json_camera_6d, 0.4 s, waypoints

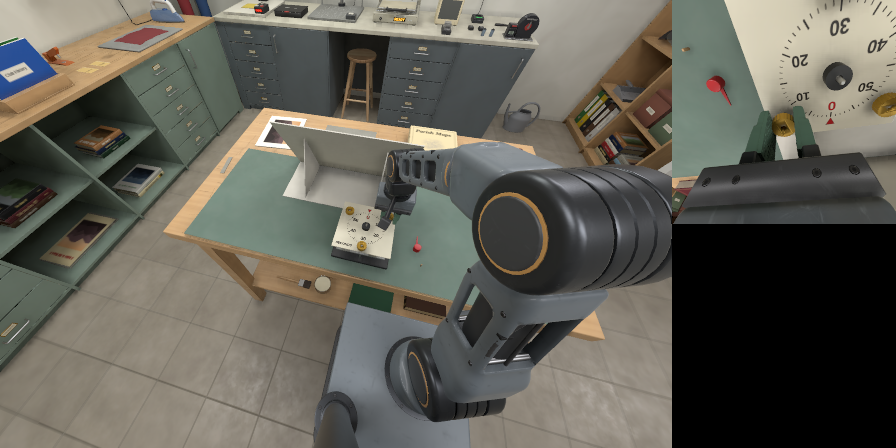R 154 -23 647, 0 56 83, -97 -21 14, 25. Camera 630, 0 -56 -83
{"arm": {"position": [0.154, -0.023, 0.647], "rotation": [-0.249, 0.803, -0.542, -0.969, -0.206, 0.139], "gripper": 0.025}}

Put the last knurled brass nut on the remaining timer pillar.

{"arm": {"position": [0.155, -0.021, 0.651], "rotation": [-0.254, 0.801, -0.541, -0.967, -0.211, 0.142], "gripper": 0.021}}
